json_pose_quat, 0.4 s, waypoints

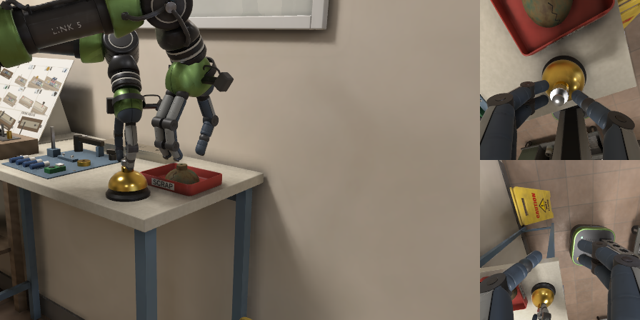R 456 -372 1037, -7 0 -100, -99 -14 7, 50, tips 0 -34 145, 12 33 146, -12 33 147. L 498 -117 962, 4 11 -99, -35 -93 -12, 31, tips 0 25 145, 12 -23 146, -12 -23 146. Base. Camera 12 -927 1196, 70 68 -24, 70 -71 4
{"right": {"position": [0.456, -0.372, 1.037], "rotation": [0.023, 0.756, -0.654, -0.024], "gripper": 0.050, "thumb": [0.000, -0.034, 0.145], "index": [0.012, 0.033, 0.146], "middle": [-0.012, 0.033, 0.147]}, "left": {"position": [0.498, -0.117, 0.962], "rotation": [0.058, -0.982, 0.181, -0.009], "gripper": 0.031, "thumb": [0.000, 0.025, 0.145], "index": [0.012, -0.023, 0.146], "middle": [-0.012, -0.023, 0.146]}, "base": [0.000, 0.000, 0.000]}

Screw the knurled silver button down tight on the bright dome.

{"left": {"position": [0.500, -0.118, 0.962], "rotation": [0.053, -0.964, -0.261, 0.013], "gripper": 0.032, "thumb": [0.000, 0.026, 0.145]}}
